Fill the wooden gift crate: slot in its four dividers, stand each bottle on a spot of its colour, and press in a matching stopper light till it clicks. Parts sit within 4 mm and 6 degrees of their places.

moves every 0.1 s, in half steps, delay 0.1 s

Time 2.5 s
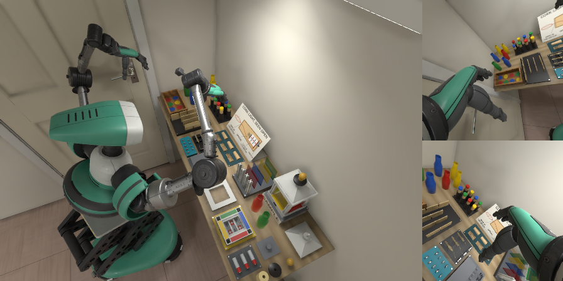C551 R500656427500600500568499573096t515488623i521606624m504606625r487607622l472604602e501650336 L413640460499600500432499427096t515512623i521394624m504394625r487393622l472396602e340651465

hold
B499495500
B497484500
B494470500
L506496490 B492459500
B491455499
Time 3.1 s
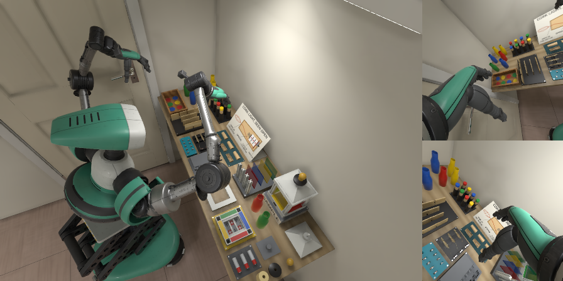C551 R506656417501600500568499573096t515488623i521606624m504606625r487607622l472604602e508650326 L420640451499600499432499427096t515512623i521394624m504394625r487393622l472396602e347651455

B492459499
B494470500
R493498506 B497484501
hold
hold
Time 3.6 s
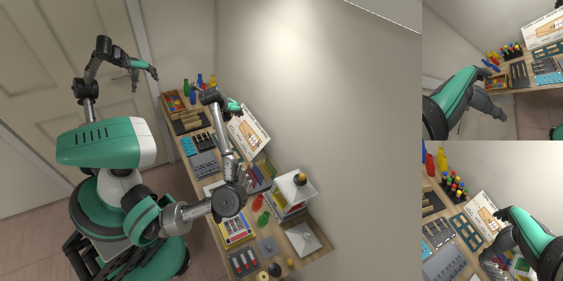C551 R515656405500600501568499573096t515488623i521606624m504606625r487607622l472604602e516650315 L429640439499600500432499427096t515512623i521394624m504394625r487393622l472396602e356651444

hold
hold
hold
hold
hold
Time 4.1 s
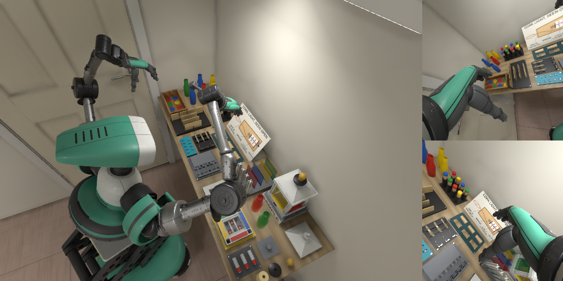C551 R515656405500600500568499573096t515488623i521606624m504606625r487607622l472604602e516650315 L428640439499600500432499427096t515512623i521394624m504394625r487393622l472396602e355651444

hold
R500500500 L500500500
hold
Re500496496 Le494496500
R500500500 L500500500
R498500499e499488491 Le489492500
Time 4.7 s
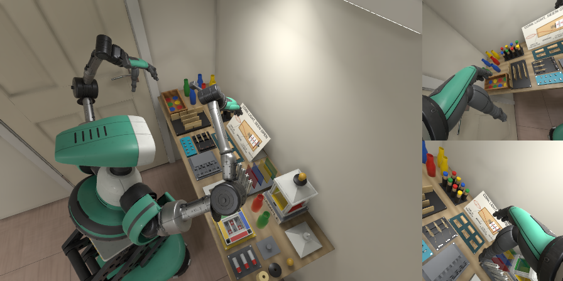C551 R515656406501600500568499573096t515488623i521606624m504606625r487607622l472604602e516650315 L428640440499600500432499427096t515512623i521394624m504394625r487393622l472396602e355650444

R500504500e499486491 Le486490498
Re498482488 L500500500e482486497
Re500484489 Le484488498
R500502500e498480488 Le482484497
Re498478488 Le480482496
